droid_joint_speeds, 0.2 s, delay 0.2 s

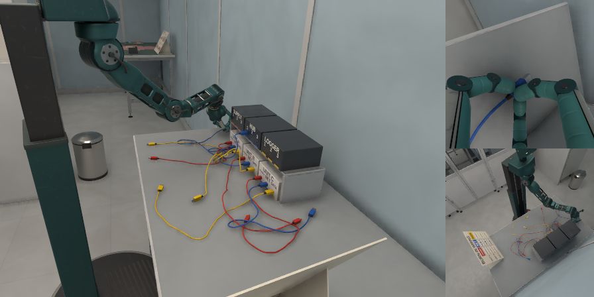R joints -15 41 61 28 -79 68, 689 191 30, 60 -4 -80, 35 -89 30, 6, tips 0 -16 137, 1 0 131, -15 9 136. Torso joints 638. Base. Camera -112 -1034 596, 48 77 -42, 85 -52 3

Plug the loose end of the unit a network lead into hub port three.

[-0.16, -0.52, 0.99, -0.13, -0.30, 0.43, 1.00, 0.000, 0.005, -0.005, -0.007, -0.002, -0.003, 0.005, -0.005, -0.005, 0.000, 0.000, 0.000, 0.00]
